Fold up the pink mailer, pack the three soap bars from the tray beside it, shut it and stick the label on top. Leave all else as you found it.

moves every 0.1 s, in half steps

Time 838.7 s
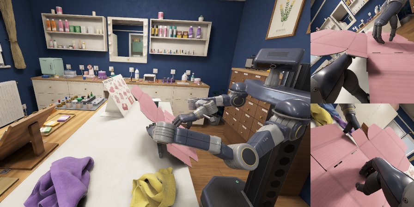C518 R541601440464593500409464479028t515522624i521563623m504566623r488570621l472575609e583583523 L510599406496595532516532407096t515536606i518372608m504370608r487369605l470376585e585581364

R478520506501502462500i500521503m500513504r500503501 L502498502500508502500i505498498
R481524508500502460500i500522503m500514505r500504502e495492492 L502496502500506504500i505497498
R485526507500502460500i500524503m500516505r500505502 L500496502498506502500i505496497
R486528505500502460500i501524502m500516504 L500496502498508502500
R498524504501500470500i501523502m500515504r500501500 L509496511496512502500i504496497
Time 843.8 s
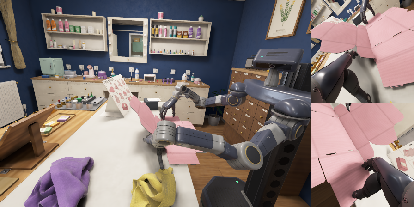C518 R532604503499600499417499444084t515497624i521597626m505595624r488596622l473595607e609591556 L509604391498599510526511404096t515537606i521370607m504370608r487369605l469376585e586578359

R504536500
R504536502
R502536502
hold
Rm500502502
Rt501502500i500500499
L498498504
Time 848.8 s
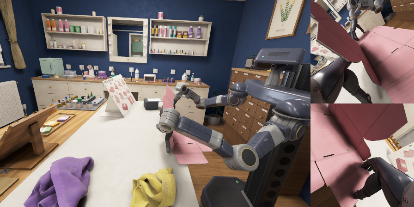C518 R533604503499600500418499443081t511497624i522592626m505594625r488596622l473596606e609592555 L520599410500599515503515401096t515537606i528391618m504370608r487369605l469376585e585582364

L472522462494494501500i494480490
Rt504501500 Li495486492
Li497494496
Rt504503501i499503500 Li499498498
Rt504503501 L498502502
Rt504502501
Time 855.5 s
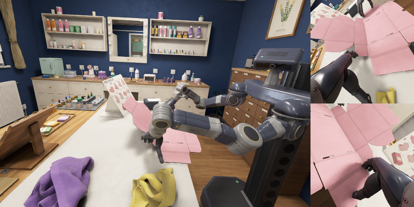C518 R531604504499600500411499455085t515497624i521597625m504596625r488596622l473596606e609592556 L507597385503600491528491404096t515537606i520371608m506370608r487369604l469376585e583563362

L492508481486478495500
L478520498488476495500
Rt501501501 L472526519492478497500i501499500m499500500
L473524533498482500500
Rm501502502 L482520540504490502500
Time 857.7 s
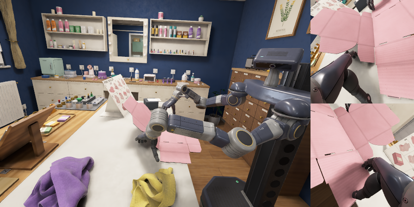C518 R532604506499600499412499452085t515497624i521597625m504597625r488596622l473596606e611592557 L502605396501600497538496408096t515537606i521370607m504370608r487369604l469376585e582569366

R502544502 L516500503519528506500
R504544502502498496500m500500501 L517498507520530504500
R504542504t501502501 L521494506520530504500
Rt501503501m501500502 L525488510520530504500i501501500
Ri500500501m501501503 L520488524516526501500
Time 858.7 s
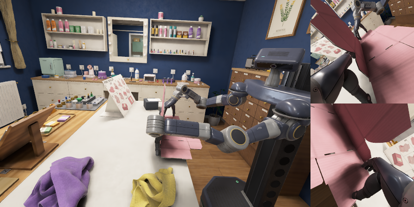C518 R532604506498600500413499451085t515495624i521596626m504595625r488596622l473596606e611592556 L510601412501598522497522403096t515537606i521371607m504370608r487369604l469376585e579570373

Ri500500499m500502502 L523492552496504500500
Rt501505501 L532492545494502501500
Rm500503502 L545496532494500501500
Rt501506500 L554500519494500501500
L557502507492502499500
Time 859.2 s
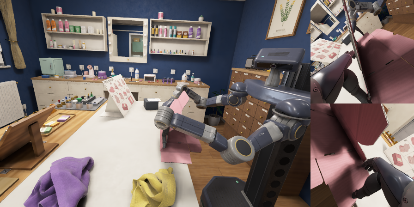C518 R532604506498600500413499451085t515496625i521596625m504596625r488596622l473596606e611592556 L519599421500598518496518402096t515537606i520370607m504370608r487369604l469376585e583578366

L556504501490502499500i501500501e525522462
Rm500503503 L551510491490500499500
Rt503507501 L547516482490500499500i503500501
Rt505508501 L536522477490502499500t502500500
Rt507508501 L528528475486504499500i505505505
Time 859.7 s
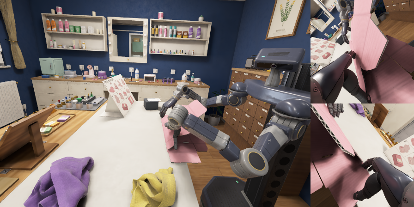C518 R532604506497600500413498450086t510496623i521596625m507596625r488596622l473596606e611592556 L533601418500600509497509400096t515537606i515363601m503369608r487369604l469376585e590584357

Rm497503502 L520540478480504500500i508510508
Rt509508502 L510548483478506500500i507513511
Rt510508502m496502502 L507546487480508498500t499500500i509518514m504508505
Rt511508502 Li510523519m505512509
Rt512508502m495501502 L503538494i511527521m506514510
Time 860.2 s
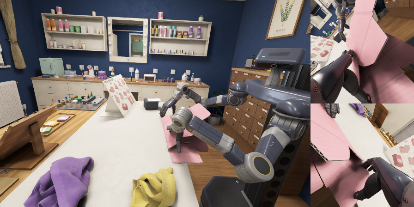C518 R533604506498600500414498449085t511497624i521596625m508598626r488596622l473596606e611592556 L535603416499600505499505400096t516537606i514356593m499360601r487369604l469376585e592586354

Li512530522m506515511
Rt513508502 Li512533523m507517511
Rt514508502m494500502 Li512536523m507519512
Rt515508502 Li512538523m508520512
Rm493500501 Li512540523m508521511
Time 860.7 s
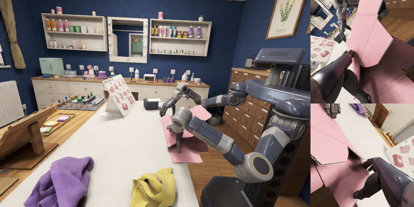C518 R533604506498600500414498449085t512497624i521596625m507598626r488596622l473596606e611592556 L535603417499600507499507400096t515537606i517360598m501364605r487369604l469376585e592587355

Rt515508501m493499501 Li512540522m508521511
Rt515508501m493499501 Li512539521m508522510
Rt515508501m493498501 Li512539520
Rt516508501 Lm507522509
Rm494497502 Li511538519
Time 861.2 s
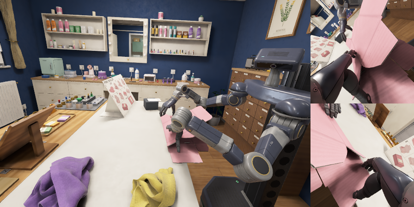C518 R532604506498600500414499449085t513497624i521596625m503598625r488596622l473596606e610592556 L535603417499600508500508400096t515537606i520363601m504367607r487369604l469376585e592587355

Rt516509501m495497502 Lm506522508
Rt516509501m496497502
hold
Rt516509501m498496502
hold
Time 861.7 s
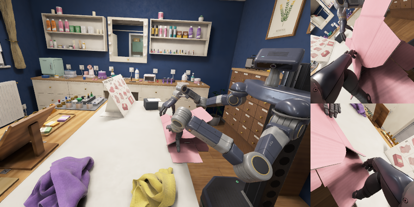C518 R532604506498600501414499449085t515497624i521596625m502598625r488596622l473596606e610591556 L535603417499600507500507400096t515537606i522364602m505370608r487369604l469376585e592586355

hold
Rm499495502 Lm505519508
hold
Rt515510500 L508538483476510498500m505518508
Rm499494502 L513528485476502498500
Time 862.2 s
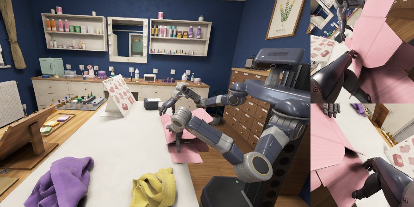C518 R532604506498600500414499449086t516497624i521596625m503598625r488596622l473596606e610592556 L535603417499600507500507400096t515537606i523365603m505372609r487369604l469376585e592586355

Rt514510501 L519518488474494498500i508536517m505517508
L523510490476490498500m504515506e505484486
Rt511511501m498493502 L520504494478490498500i504532514m502507503e501478488
Rt511511501 L522494496476498498500i504530512m502503501
Rt510512502m498494503 L524486500476508498500m501498500
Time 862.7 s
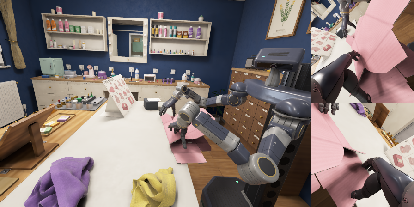C518 R532604506498600500414499449086t519496624i521596625m504597625r488596622l473596606e611592556 L539600417501600501513501401096t515537606i527376611m508385615r487369604l469376585e594584351

Rm497494503 L524492500478512498500i502520508m497487495
Rt508513502m496494503 L520502500480514498500i502514505m496486493
L514522499484512499500i502507503m496489494
Rt508514501 L506540499486508499500i503504502
Rt507514501m495494502 L500552498i503501501m499498499
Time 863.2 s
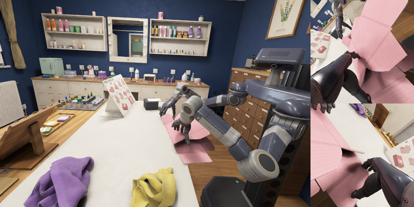C518 R532604505498600500414498449086t517496625i521596625m505597626r488596622l473596606e611592556 L544597416500600492509492401096t515537606i524384614m505370609r487369604l469376585e593581351

L496562500i503499501
Rt507513501m496493502 L494566503i502498501
L493566507i502497501
L493560511i501497501
Rm497492501 Li500496501
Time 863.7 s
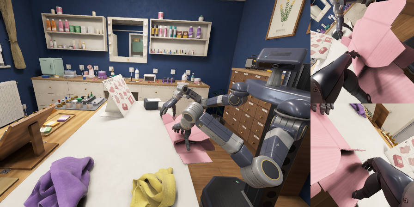C518 R533604505498600500414498449085t515497624i521596625m503598626r488596622l473596606e611592556 L544601415499600498507498400096t515537606i526378610m504370608r487369604l469376585e595586350

Rm498492501 Li500496500
Rt508514501 Li499499502
Li498508507
Li497511509
Rt507514502 Li497513510
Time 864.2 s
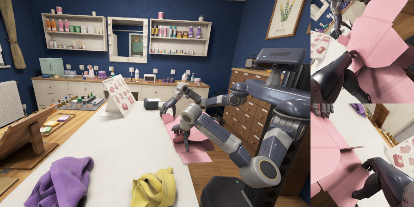C518 R533604505498600500414499449085t516497624i521596625m504598625r488596622l473596606e611592556 L544603416500600497507497400096t515537606i524362602m503368607r487369604l469376585e595587351

Rm497491502 Li496515510m502502502
Rt506515502 Li496516511
Li496518511
Li495518511m503501502
Rm498490502 Li495519511
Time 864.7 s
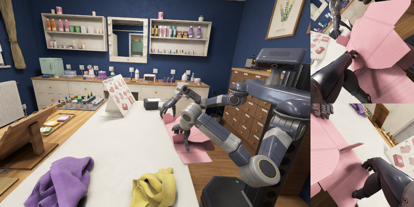C518 R533604505498600500414499449085t516497624i521596625m504598625r488596622l473596606e611592556 L544603417499600495506495400096t515537606i524365603m502371608r487369604l469376585e594587351

Li494520512m504500502
Rt505514501 Li494521512m504499502
Rm497489501 Li494521512m505498502
Li493522512m505498501
Rt505514502 Li495522512m505498501
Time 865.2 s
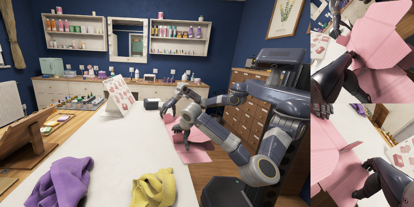C518 R533604505498600500414499449085t516496624i521596625m504597625r488596622l473596606e611592556 L544603417499600495507495400096t515537606i518370606m504371608r487369604l469376585e594586351

Rm497489501 Lm504498501
Rt504515502
Rm498489502 Li500519510
Li501519510
Rt504516502
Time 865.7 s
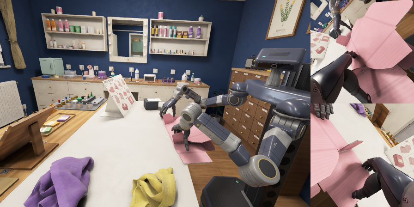C518 R533604505499600500414499449085t516496624i521596625m503596625r488596622l473596606e611592556 L544603417499600495507495400096t515537606i517370607m504369608r487369604l469376585e594586351

L498528498482500496500i502519510
L508514497484488495500i502519510e499486492
Rt503516502 L514498497488476495500i503519510m503499500
L502484498500482498500m502500500
L482474498512492503500i504515508m499501499
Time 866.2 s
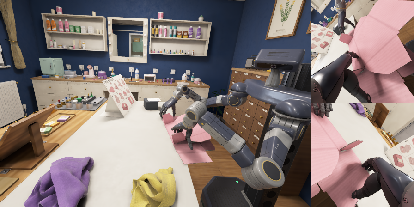C518 R532604505499600500414499450085t516496625i521596625m504596625r488596622l473596606e610592556 L546601416501600497519497402096t515537606i519382613m507368609r487369604l469376585e597587349

L460474500516500505500i504505503m497501499
Rt502516501 L446480499516504503500i503498500
L435486492512502503500i502493497
L432490478510498503500i500487493e483480512
Rt501517502 L438488463504492502500i498487492e488474503
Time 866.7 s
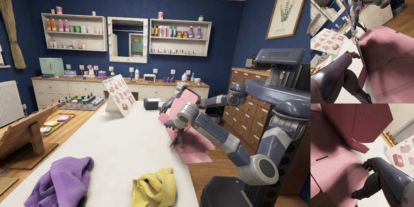C518 R532604505498600500414498450086t516495624i521596625m504596625r488596622l473596606e611592556 L532595414498599512519512403096t515537606i523380613m504369608r487369604l469376585e593585352

L449484448496488500500i498490494e492468497
Rm498491503 L474476432492484499500e504468482
L498472418490480497500e523474464
Rt501518502 L514480408492478497500e534484455
Rm498492502 L521490406494480499500
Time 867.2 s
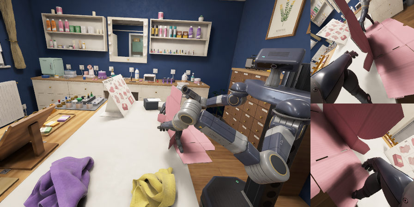C518 R532604505498600500413498450085t516496624i521596625m504596626r488596622l473596606e611592556 L527589393498600506535506406096t515537606i521371607m504369608r487369604l469376585e597578345

Rt500518501 L532498411496484498500
L545504420496486498500
L563512438498488498500
L579522459500492498500e579542461
L587532480502494500500
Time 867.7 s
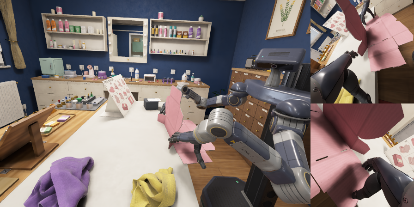C518 R533604505498600500413498450085t516496624i521596625m504596625r488596622l473596606e611592556 L543591373497600504546505411096t515537606i521371607m504369608r487369604l469376585e613584334

Rt500518502m499492502 L590536496
L591532512502500500500
Rt500519502 L593528524504500500500e574556499
Rt499519502 L591526530504500500500e573554505
Rm498492502 L591524532504500500500e579542505
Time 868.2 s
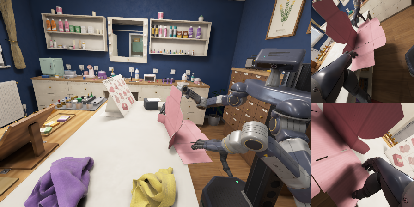C518 R533604505498600500413498450085t516496624i521596625m504596625r488596622l473596606e611592556 L568599376495600507548508413096t515537606i521371607m504369608r487369604l469376585e634600332

L591524532504502500500e587532506
L591526530504502500500e586538518
Rt499518501 L589532526e582550535
Rm499492501 L582534521e574552543
L549522514
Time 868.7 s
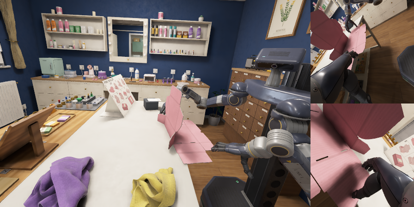C518 R533604505498600500413498450085t515496625i521596625m504597625r488596622l473596606e611592556 L594606382494599509547511413096t515537606i521371607m504369608r487369604l469376585e657612339

hold
hold
hold
Rm499492502
Rt499518501 L496500502500500500500
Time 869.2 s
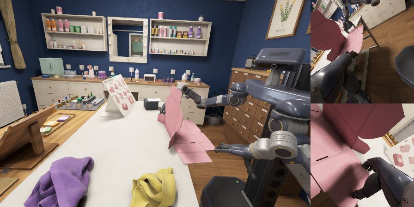C518 R533604505499600500413499450085t515496624i521596625m504597625r488596622l473596606e611592556 L596607383495599509547511412096t515537606i521371607m504369608r487369604l469376585e658613340

R499538508 L496512504506500503500
R499528508 L496532504515500507500
R499518508 L490542505517500508500
R499506506t498515501m499491502 L480542502511500505500
R499502506 L474530500504500502500
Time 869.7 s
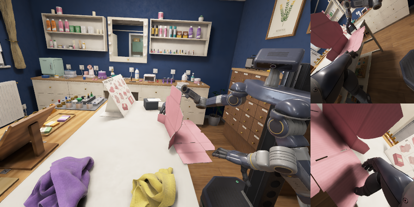C518 R532604506500600500413500450072t514509625i521596625m504595626r488596622l473596606e610591556 L594615383490598519546522414096t515537606i521371607m504369608r487369604l469376585e662623352

Rt499503500 L470512497
Rt501490499 L465502491500502502500
Rt502486499m499497500 L458500484500506502500
Rt502487499m499498500 L448500479500510500500e460468457
Rm500501499 L439500475500514500500e452462454
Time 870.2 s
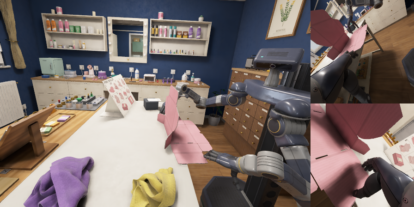C518 R532604506500600500413500451079t515499625i521596625m503590626r488596622l473596606e610591556 L581616379491597521541523412096t515537606i521371607m504369608r488369605l469376585e655619346

Rm500502500 L439500475498514502500e448466463
Rm501504500 L442500479500512502500e447470471
Rt500499500m501505500 L448500483500510500500e450470477
Rm501505500 L455500486500510500500
Rm500505500 L473488490498506502500
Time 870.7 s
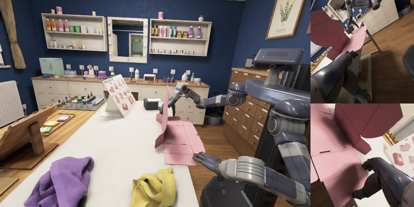C518 R532604506500600500413500451083t515497624i521596625m504593625r488596622l473596606e610591556 L566616374494597522531523408096t515537606i521371607m504369608r488369605l469376585e641610338

Rm500505500 L498468496498502502500
Rm500505500 L512464501
Rm500505500 L510480501500500500500
hold
hold
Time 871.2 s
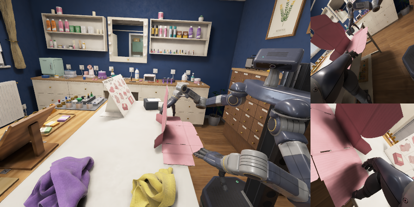C518 R532604506500600500413500451084t515497624i521596625m504596625r488596622l473596606e610591556 L567611374493597521530522407096t515537606i521371607m504369608r488369605l469376585e640608336

Rm500503500
hold
hold
L504498500
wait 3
R509488491500492498500t500508500i500491500m500493500r500493500l500493503 L543512490502504502500e537514505
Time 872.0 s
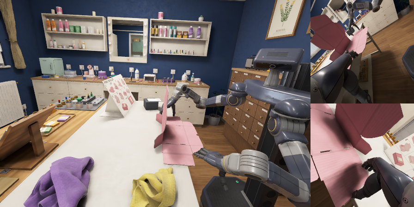C518 R532604506500600500413500451085t515497624i521596625m504597625r488596622l473596606e610591556 L568611374493597521530523407096t515537606i521371607m504369608r488369605l469376585e640608336

R518476480500480498500t500512500i500486500m500488500r500489500l500489503 L585524484504508502500e581520509
R525478470502472500500t500512500i500487500m500488500r500489500l500488502 L600530497508506503500e595532525
R527488465502468500500t500511500i500487500m500488500r500489500l500489500 L594532519512506503500e583548549
R527498463500466500500t500511500i500489500m500488500r500488500 L575536549514504503500e560560567
R523500462498466500500t500510500i500495500m500488500r500489500l499494499 L551534576516504503500
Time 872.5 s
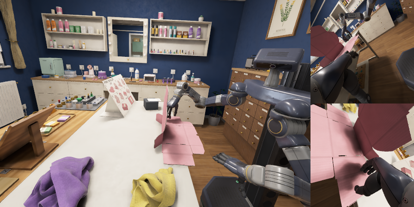C518 R539600497501600501430501428046t515515625i521575625m504578625r488578622l473578609e608590555 L591620380491594532525533409096t515537606i521371607m504369608r487369605l469376585e661619346

R520500460500466500500t500508500i500496500m500495500r500495500 L529532592516506503500
R516500456500466500500t500503500m500497500r500497500l500497500e478492484 L511530597514506503500
R510500453500466498500t500499500i500499500e474488482 L503530594510504503500
R505500447500466498500t500507499i500496500m500496500 L496530587508504501500
R503500442500466500500t500501500i500501500m501500500 L483530576506502501500
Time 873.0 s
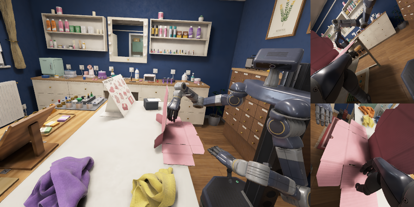C518 R541601484501600502457502410034t515523624i521571625m504572625r488573622l473575609e601588551 L593628405491590542520543412096t515537606i521371607m504369608r487369605l469376585e663632368

R498502436498466502500t500508499i500496500m500498500 L473528561
R497504428498466500500t500498500i500501500m500501500 L483516534
R497504422498468500500 L495504511
R497506422500474500500e461486451
R493506426500482500500e466482455
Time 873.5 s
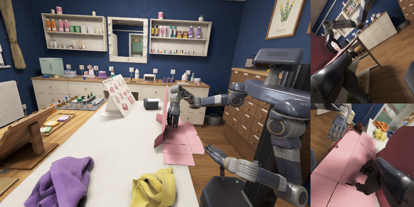C518 R540602464501600501484502401035t515522624i521572625m504572625r488573622l473575609e591586538 L589631411490590542520544412096t515537606i521371607m504369608r487369605l469376585e661634373

R481506442 L502500500
R470508463
R470518485
R478524496
R488520503500500502500
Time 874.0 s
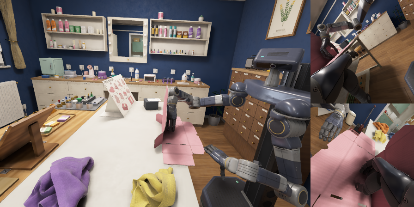C518 R534604457501600500486500401035t517521624i521571625m504572625r488573622l473575609e586583530 L589631411490590542520544412096t515537606i521371607m504369608r487369605l469376585e661634374

R492520505
Rt497500501i499502501
Rt495500500
Rt494501500m500501501
Ri499503501m500501501
Rt493501500
Rt493501500i499504501m500502501 L498500500
Rt493501500
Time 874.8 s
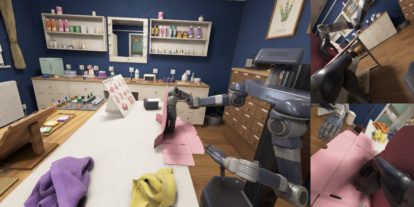C518 R534604457500600500486500401035t517521624i521571625m504572625r488573622l473575609e585583530 L589631411490590542520544412096t515537606i521371607m504369608r487369605l469376585e661634373

Rt493501500m499502501
Ri500504501
Rt493500500 L498500500
R498522504i500505501 L480500500
R500526504i500505500 L450498503
R502528502m500502500 L442488505
Rt493499499 L458468506
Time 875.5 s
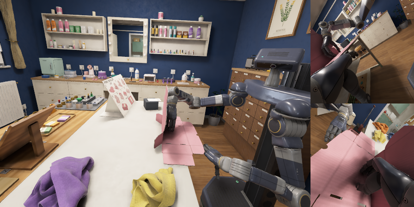C518 R534604457500600500486500401035t515522625i521572625m503572625r488573622l473575609e586584530 L583631411490590542520543412096t515537606i521371607m504369608r487369605l469376585e654631364

L480448502
L496434500498500500500
R500526504t494500500m501502501 L496428498494500499500
Rt499503500i500501501m501500501 L486426497486500497500r500497498e439442427
Rt501509499i500497500m500498500 L470432497482500496500r500497498e421424425
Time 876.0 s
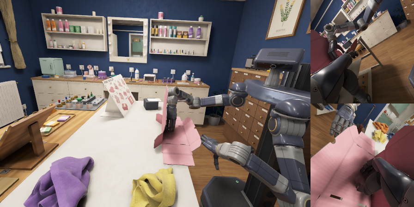C518 R534604457500600500486500401036t515521624i520572625m504572625r488573622l473575609e586584530 L578616411492592538520539410096t515537606i521371607m504369608r488370605l470377586e642621349

R500526504t501515497i500494499m500496499 L454442498480502496500r500499499l500498498
L442454497480504498500
Rt501513498 L434464498482504498500r500501500l499497496
Rt500502500i500496500m500501500 L430476498482504498500l498495494
Rt500495501i501499501 L432484500480504496500l498495493
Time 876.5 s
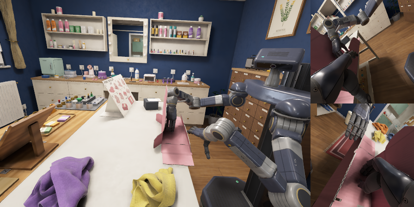C518 R533604456500600499486499401019t516534622i520569624m504568624r488573622l473575609e586584530 L565603410496598520518521404096t515537606i521371607m504369608r488369604l470378587e617601340

Rt500493502i501500501m500503501 L436490500478506496500l498495494e430434506
Rt500492502 L440496500476506496500l499499498e437434512
Rt499491502i500501501 L444506501474508496500l500500501e442442519
Rm500502501 L448518501472510497500
Rt499491502 L458528500476508498500r492499501
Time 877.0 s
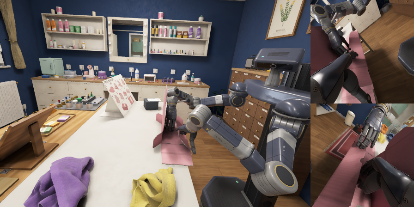C518 R533604456499600499486499401023t515532622i520569624m504570624r488573622l473575609e586584530 L548600409500600498507498400096t515537606i521371607m507368607r496369602l469374582e600585344

Rt500491502i501502501m500502501 L472536501482502498500r489500503
L486542501m497502502r487502504
L490550503486492495500r485503505l500499499
L492550503m496505504r484505506
L490546503479492492500m495506505r483507508
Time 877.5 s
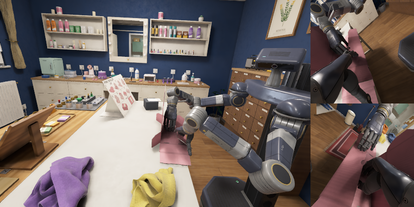C518 R534604456499600500486499401024t514530622i520568624m504570624r488573622l473575609e586584530 L546603408497600499504499400096t515537606i521371607m510365604r497364599l469375584e600586345

Rm500502501 Lm494508507r482509509
L490540503m493509507r481511510
Rt501493502 Lm492510508r480512511
L494526503473494490500m492511508r480514512
L500502504473500490500m491511508r480515512
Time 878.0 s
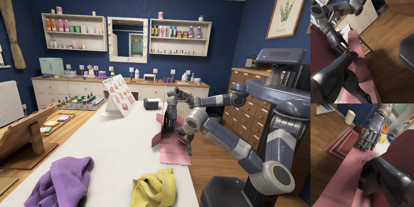C518 R534604456499600500486499401025t514529623i520569624m504571625r488573622l473575609e586584530 L546603409496600501501501400096t515537606i521371607m506366606r493364601l469375583e600587345

L512478503475500490500m492511507r481516511e476450504
L526460500
Ri500502501 L536456495m502497498r489511505
L535466493489494495500m505494496
L520486496m505494496r496503501
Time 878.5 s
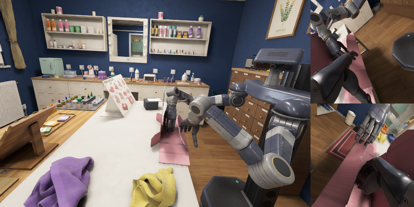C518 R533604456499600499486499401025t515530623i521569624m504571625r488573622l473575609e586584530 L553593409499600491500491400096t515537606i521371607m501373611r477379611l467375584e598579344

L494504501m503496497r498501500
L478514502r499499499
L470520503r500497498
L468528501r500496498
L466538501r500495497
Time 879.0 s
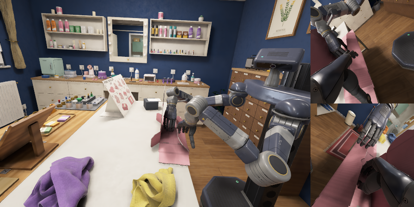C518 R533604456499600500486499401025t515529623i521569624m504571625r488573622l473575609e586584530 L548596409500600490500490400096t515537606i521371607m504369608r481377609l468375583e596579346

L466546499r500493496e495510509
L466556499r498492495
L470562501r495494497
L474562502r492498501
L476556500m496503504r489502504
